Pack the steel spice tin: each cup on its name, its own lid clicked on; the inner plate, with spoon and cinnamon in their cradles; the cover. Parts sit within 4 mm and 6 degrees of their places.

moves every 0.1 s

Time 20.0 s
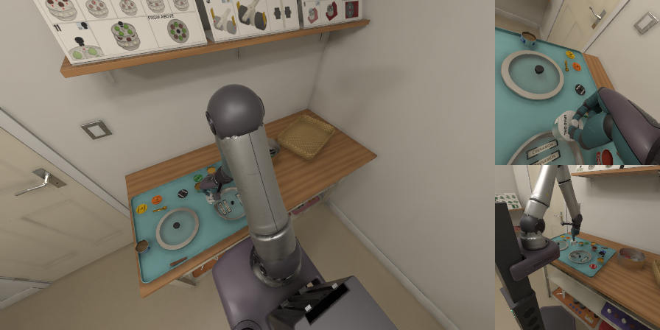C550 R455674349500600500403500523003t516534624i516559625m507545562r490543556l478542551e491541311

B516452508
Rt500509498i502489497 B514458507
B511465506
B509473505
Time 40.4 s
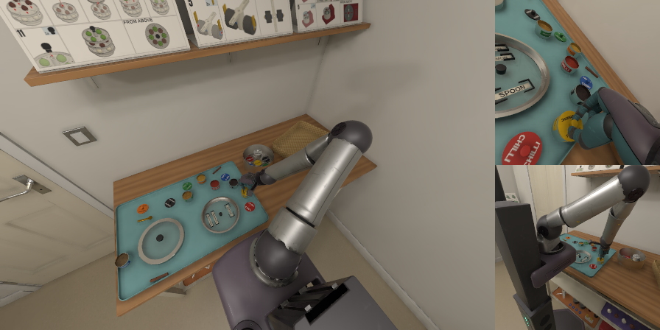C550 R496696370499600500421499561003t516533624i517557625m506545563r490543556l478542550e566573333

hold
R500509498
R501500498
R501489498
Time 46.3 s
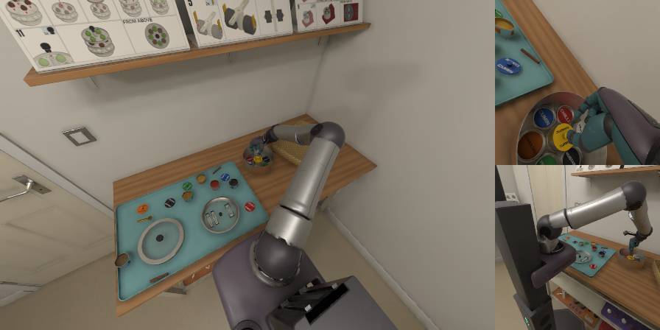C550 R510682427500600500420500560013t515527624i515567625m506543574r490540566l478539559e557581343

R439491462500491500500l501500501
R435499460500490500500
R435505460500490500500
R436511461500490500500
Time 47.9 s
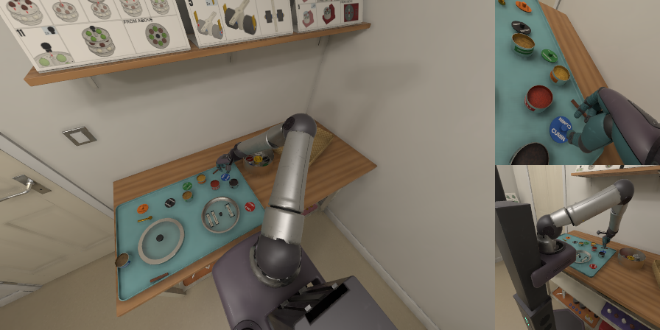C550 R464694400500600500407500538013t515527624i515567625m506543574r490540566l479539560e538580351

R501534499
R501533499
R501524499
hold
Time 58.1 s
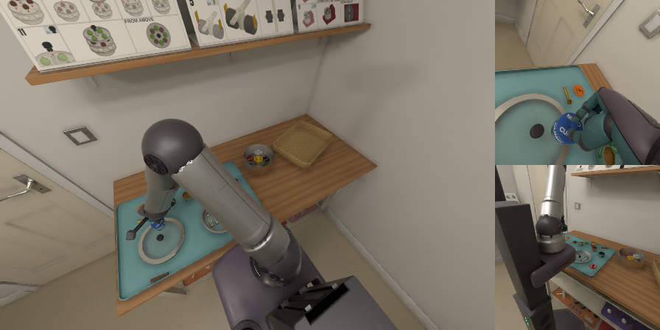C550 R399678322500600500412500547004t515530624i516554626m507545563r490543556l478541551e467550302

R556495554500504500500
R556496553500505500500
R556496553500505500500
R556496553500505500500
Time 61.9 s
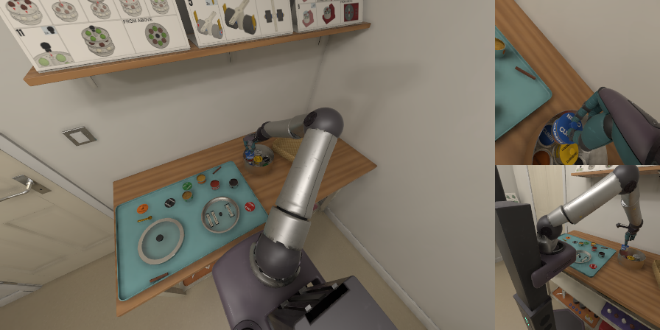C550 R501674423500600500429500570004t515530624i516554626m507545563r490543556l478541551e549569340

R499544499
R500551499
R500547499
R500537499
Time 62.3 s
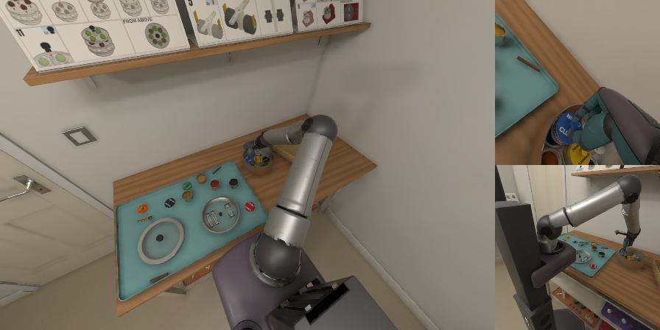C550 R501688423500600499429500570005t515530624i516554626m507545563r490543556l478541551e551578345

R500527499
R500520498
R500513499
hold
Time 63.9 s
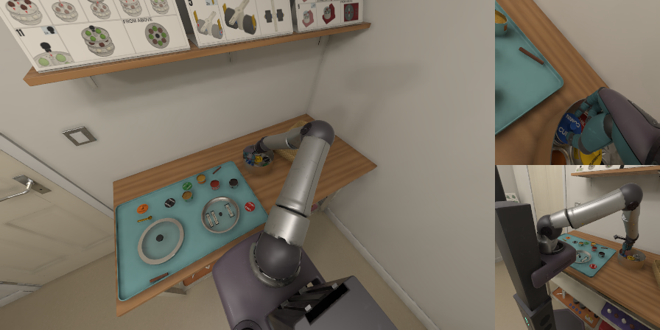C550 R501695422500600500429500570017t515524624i515569625m507543569r490541562l478540557e552583347

R500497499i500499500r500500502l500500502
R500485499
R498471498t500501500m500501503r500499504l501499502
R490457493t501505499i501495499m500501501r500499502
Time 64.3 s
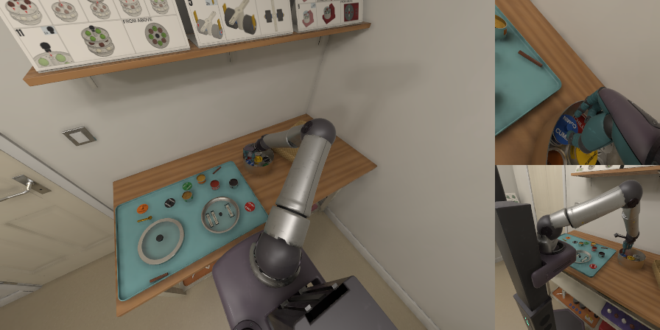C550 R501691422500600500429500570015t515526624i515569625m507543573r490540565l479539559e552581346

R479452486500499500500t500501500i500499500m500501502r500500502
R463462476500497500500t500504499i500496499m499500500
R450477468500497500500t500507498i500493498m500500498r500500498l500501498
R441492463500496500500t500499500i500501500m500500501r499500500l500500501
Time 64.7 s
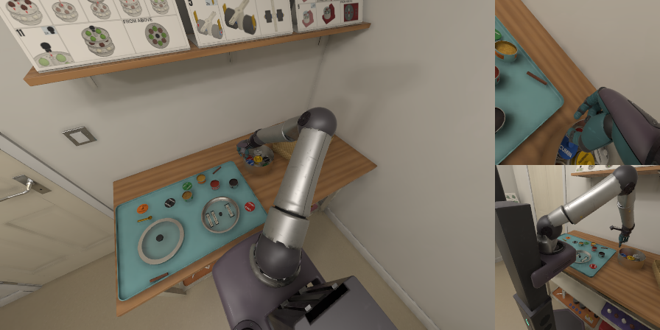C550 R490680416500600500427500569006t515532623i515562624m506543572r490540565l479539558e546570342

R438500461500496500500i500503501l500500501
R437504461500496500500r500500501
R438505461500496500500
R438507460500496500500
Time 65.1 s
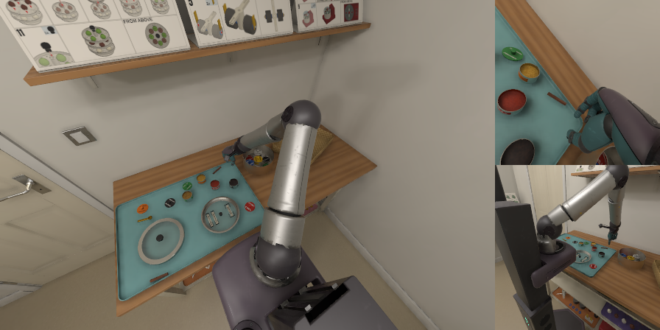C550 R471681404500600500424500565013t515527624i515567625m507543575r490540566l479539560e534565343

R438508460500496500500
R438508460500495500500
R438509461500495500500
R438509461500496500500
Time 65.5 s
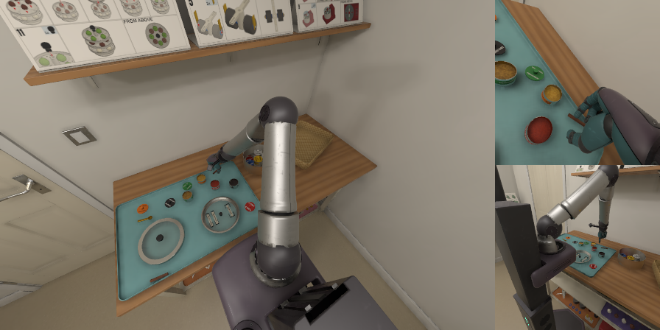C550 R451684392500600500421500561013t515527624i515567625m507543575r490540566l479539560e519563343

R438509461500496500500
R438508461500496500500
R438508461500496501500
R438508461500496501500
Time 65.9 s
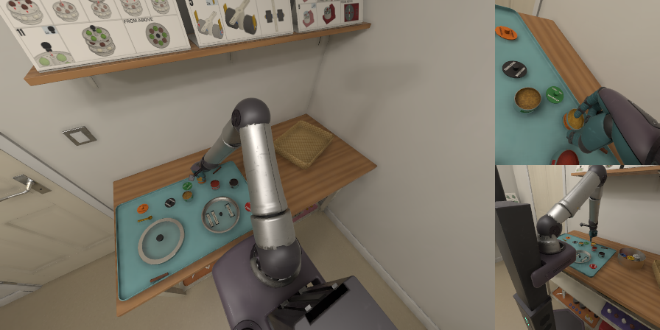C550 R431687381500600500419500558013t515527624i515567625m507543575r490540566l479539560e501562341

R439509461500496500500
R439509461501496500500
R439509461501495500500
R438508461501495500500
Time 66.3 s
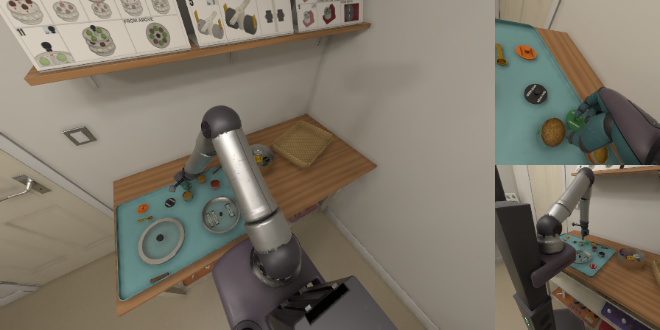C550 R412690369500600500416500554013t515527624i515567625m507543575r490540566l479539560e483564335

R440508462500496500500
R444507464500496500500
R452506469
R467504478500498501500
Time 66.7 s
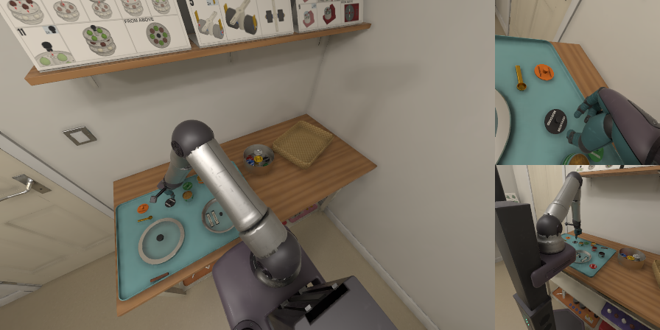C550 R395692358501600500414501551013t515527624i515567625m507543575r490540566l479539560e466567325

hold
hold
hold
hold
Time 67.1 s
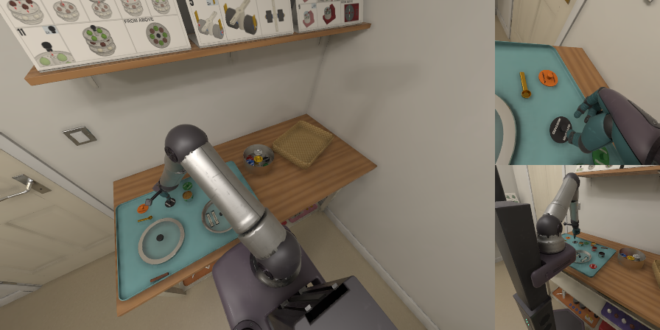C550 R392693357500600500414500550013t515527624i515567625m507543575r490540566l479539560e463568323

hold
hold
R502499500
R503499500
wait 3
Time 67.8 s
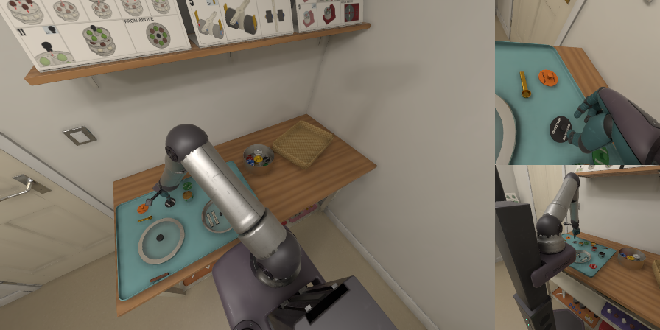C550 R392693357500600500414500550013t515527624i515567625m507543575r490540566l479539560e463568323

R501512500
R501524500
R501534500
R501533500
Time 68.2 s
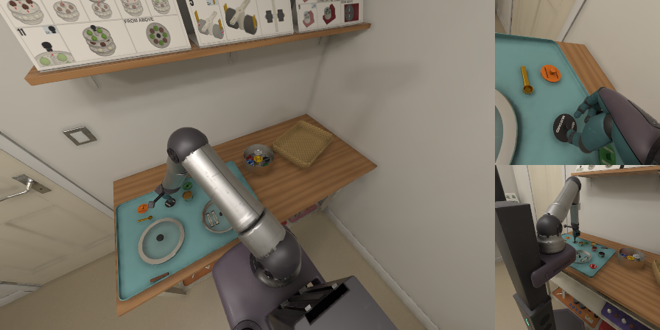C550 R392700357500600500414500550013t515527624i515567625m507543575r490540566l479539560e462573325

R502523500
hold
R502504500
Rt500504500i500495500
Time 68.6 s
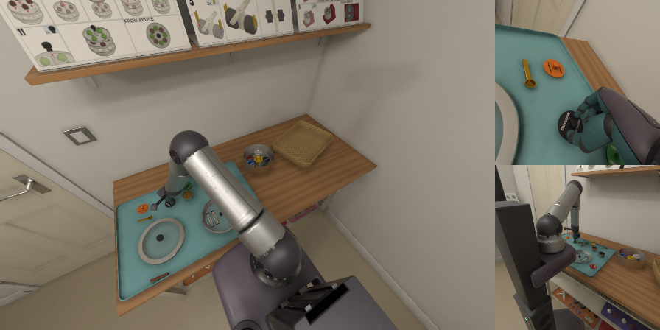C550 R392704357500600500414500550013t515527624i515567625m507543575r490540566l479539560e461577328

hold
Rt500504500i500495500
Rt500503500i500495500
Rt500498500i501495500
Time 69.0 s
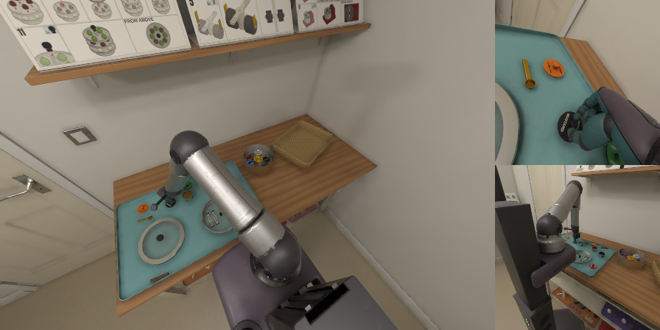C550 R392704357500600500414500550007t515531624i515562626m507543575r490540566l479539560e461577328

Ri501494500
Rt500498500i501494500
Ri500494500
Ri500494500
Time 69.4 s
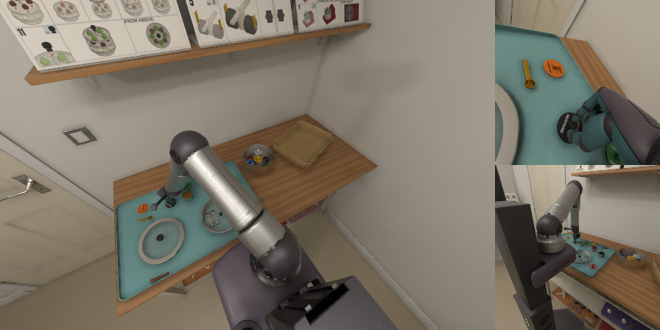C550 R392704357500600500414500550006t515528624i516556626m507543575r490540566l479539560e461577328

Rt500503500i500497499
Rt500508498i501494497m500500498r500500499l500500499
Rt501513497i502491496m500500497r500500497l501500497
Rt501513497i502489496
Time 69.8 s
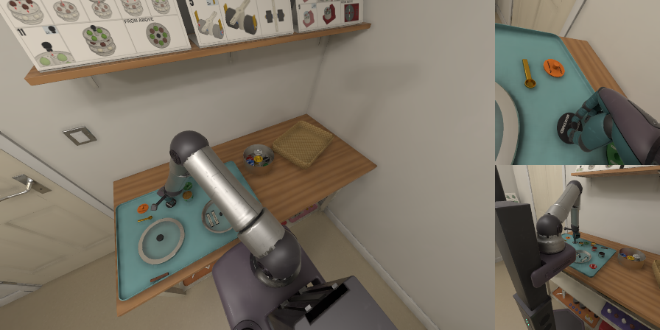C550 R392704357500600500414500550004t515530624i516554625m507543572r490540564l479539558e461577328

Rm500500497r500500497
Rm500500497r500500497l501500497
Rm500500497
Rm500500497r500500497
Rm500500497r500500497l500500498
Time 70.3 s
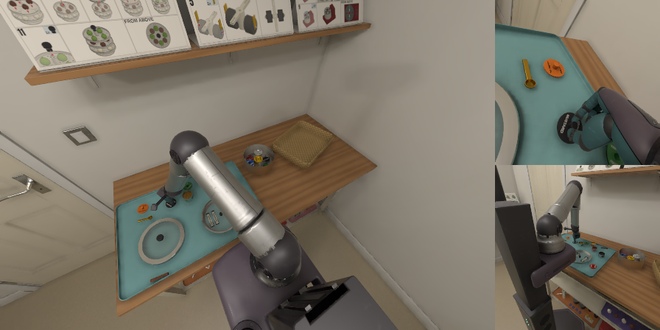C550 R392704357500600500414500550004t515530624i516554626m507543569r491540560l480539555e461577328

hold
R501497500m500500497r500501497l500500498
R501486500
R502472500
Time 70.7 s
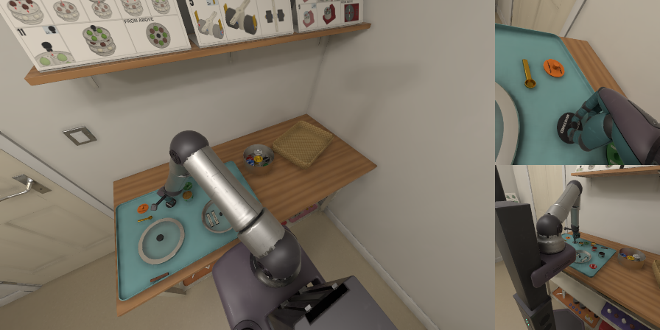C550 R392704357500600500414500550004t515530624i516554626m507544565r491541557l479539552e461577328

R510457503m500501498r499501499l500501499
R521450507
R539459512
R553473517m500501499r500502499l500501499
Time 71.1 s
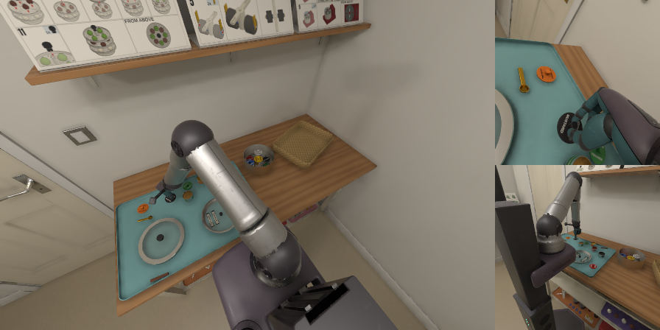C550 R397690359500600500414500550005t515530624i516554626m507545563r490541557l479540552e468566326

R563487521
R566493522
R568496523e566495533
R568497522e569498530
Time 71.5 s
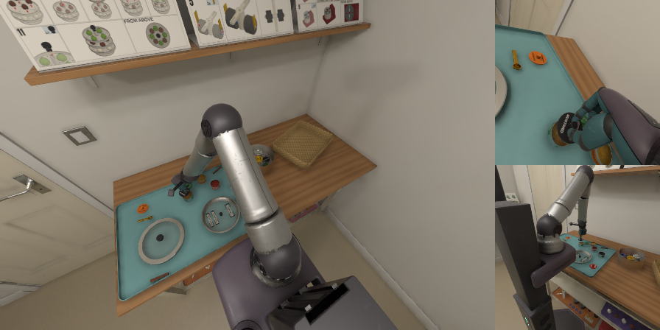C550 R416687365500600500414500551005t515530624i516554626m507545563r490543556l478541551e486561335

R569497522e571500526
R568498522e571502521
R568497522e572504516
R568498522
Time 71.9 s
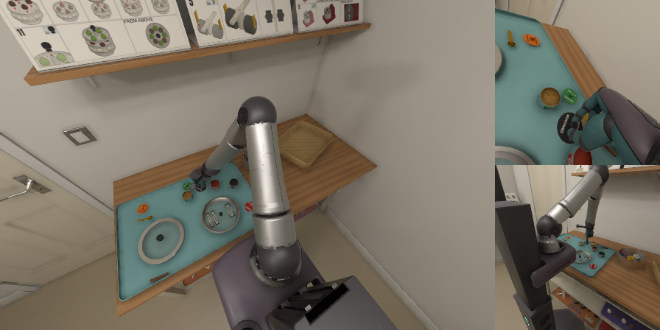C550 R437687372500600500414500550005t515530624i516554626m507545563r490543556l478541551e508561342

R568498523
R569498522
R568498523
R567498522
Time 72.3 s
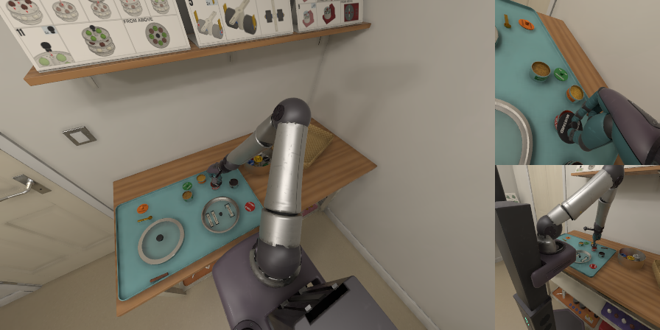C550 R458686379500600500414500550005t515530624i516554626m507545563r490543556l478541551e530564343

R562498520
R554498518
R537498512t502512497l500501500
R521499506
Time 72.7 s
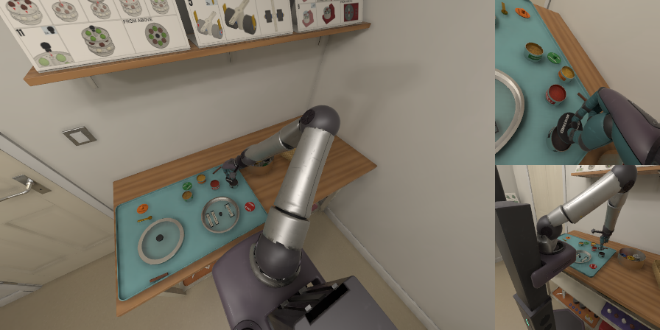C550 R475686385500600500414500550005t515530624i516554626m507545563r490543556l478541551e548567340

hold
hold
hold
hold
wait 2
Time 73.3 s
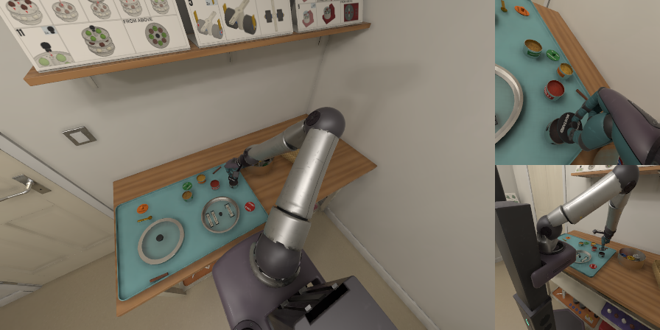C550 R478686386500600500414500550005t515530624i516555626m507545563r490543556l478542551e550568339

R499500498
hold
hold
R499499499
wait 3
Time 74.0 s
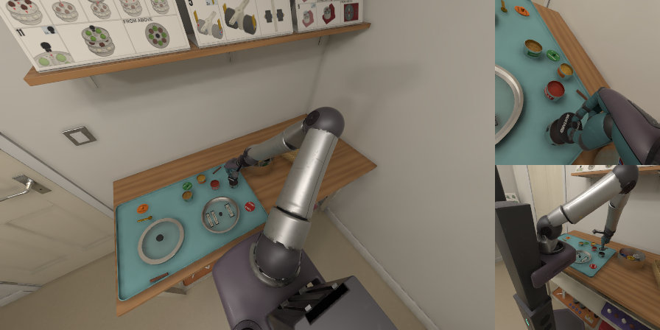C550 R477686385500600500414500550005t515530624i516555626m507545563r490543556l478542551e549568340

R501510498
R501521498
R501527498
R501526499
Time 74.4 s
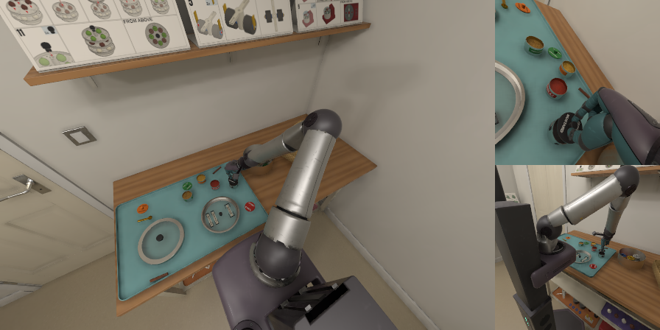C550 R477690385500600500414500550005t515530624i516555626m507545563r490543556l478542551e549571342

R501521499
R501517499
R500514499
R500512499
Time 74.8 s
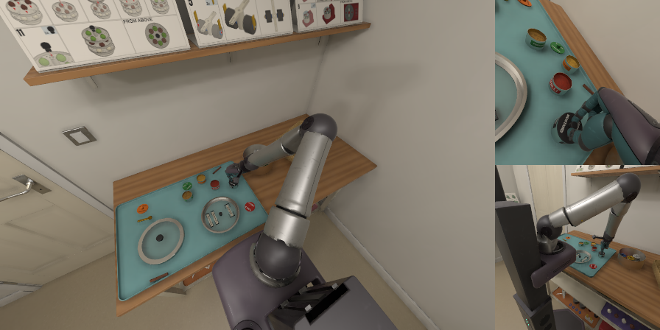C550 R477696385499600500414500550005t515530624i516554626m507545563r490543556l478542551e550576345

R500512498
R500509498
R501501498
R501489498
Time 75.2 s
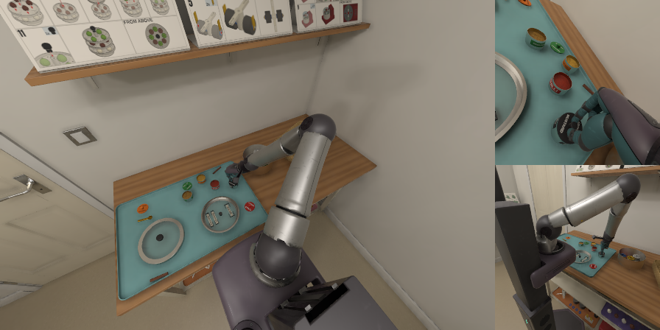C550 R477696386500600500414500550005t515530624i516554626m507545563r490543556l478542551e549576346

R501474498
R500459498
R500452498
R500456498t501511497i502488495
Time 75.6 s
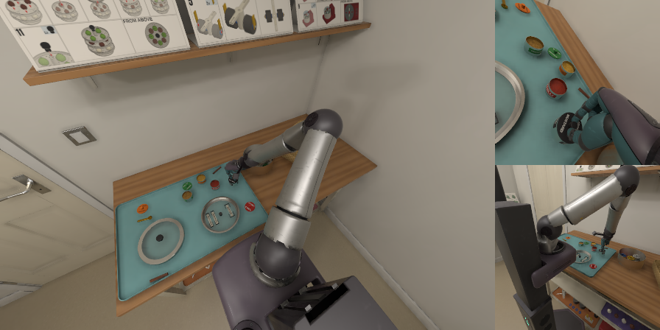C550 R477687385500600500414500550005t515530624i516554626m507545563r490543556l478542551e550569340

R500469499
hold
hold
hold
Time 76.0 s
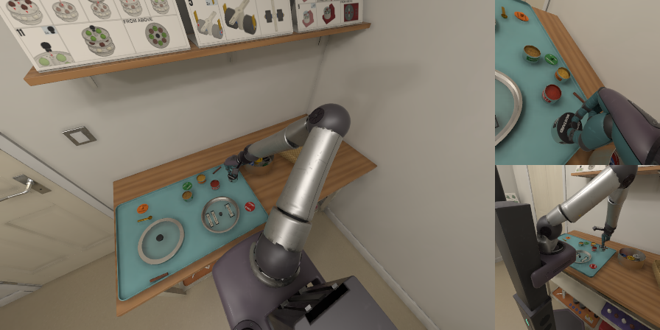C550 R477680385500600500414500550005t515530624i516554625m507545563r490543556l478542551e550563336

R500499499
hold
R502498500
R510495509500501500500
R520490520500503500500
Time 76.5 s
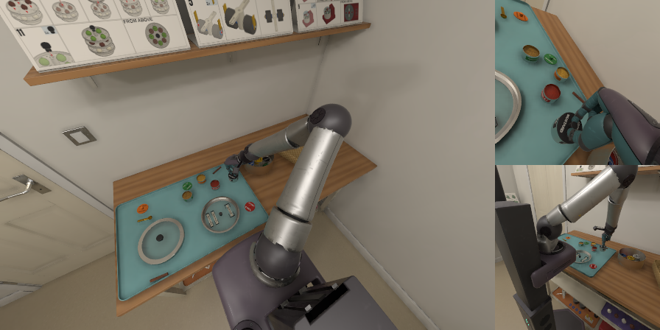C550 R478679386500600500414500550005t515530624i516554625m507545563r490543556l478542551e550563336

R533486533500504500500
R542483542500506500500e517503493
R549484548500507500500
R551486551500507500500
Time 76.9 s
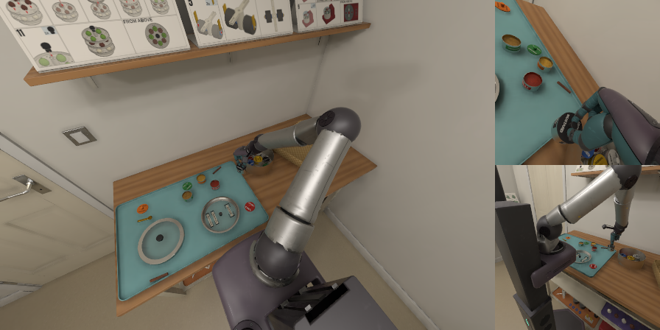C550 R491674399500600500417500556005t515530624i516554625m507545563r490543556l478542551e555564334

R553491552500507500500
R553495553501507500500
R553498553501508499500
R553499553501508499500
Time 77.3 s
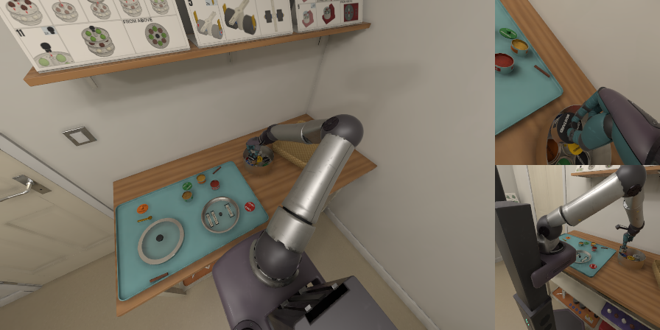C550 R508673416500600500422500562005t515530624i516554625m507545563r490543556l478542551e560570335

R553500553500508499500
R552500552500507500500
R548500548500507500500
R542500541501506500500
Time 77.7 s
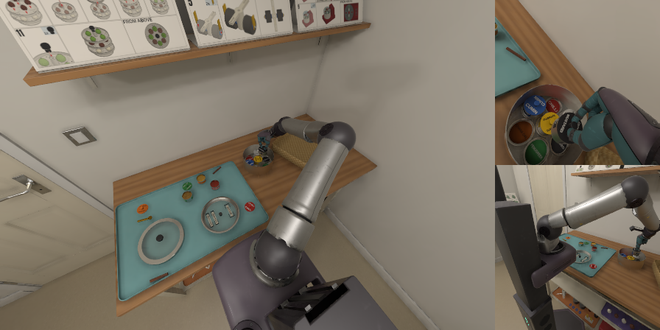C550 R524673432500600499427500568005t515530624i516554625m507545563r490543556l478542551e562579339

R529499527
R516499514
hold
hold
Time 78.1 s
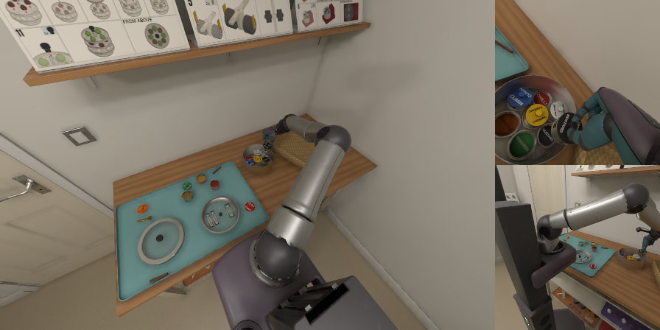C550 R529673438500600500429500570005t515530624i516554625m507545563r490543556l478542551e562584342

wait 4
R498498498
hold
hold
hold
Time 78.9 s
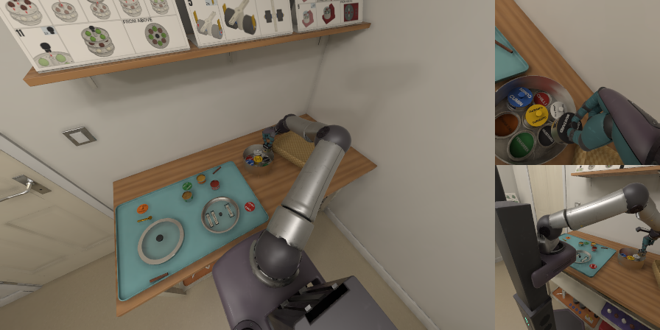C550 R529673438500600500429500570005t515530624i516554625m507545563r490543556l478542551e562584342

hold
R500513499
R500528499
R500544499
R500551499
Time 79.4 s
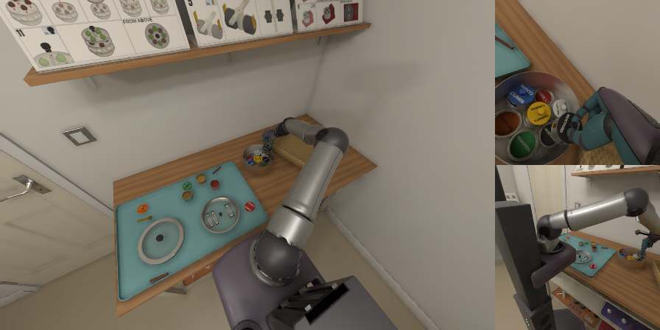C550 R529678438500600500429500570005t515530624i516554625m507545563r490543556l478542551e562588343

R500547499
R500538498
R500528498
R500520498
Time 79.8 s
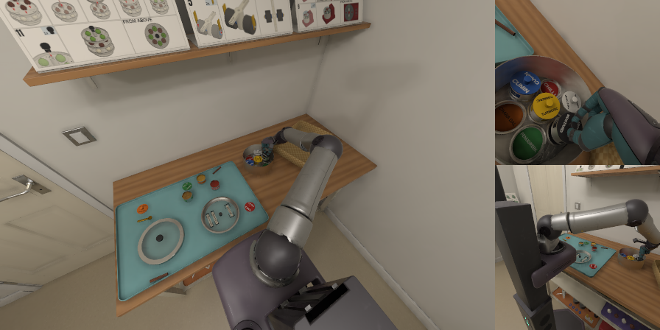C550 R529694438500600500429500570005t515530624i516554625m507545563r490543556l478542551e563597346

R500512499
hold
hold
R499501498
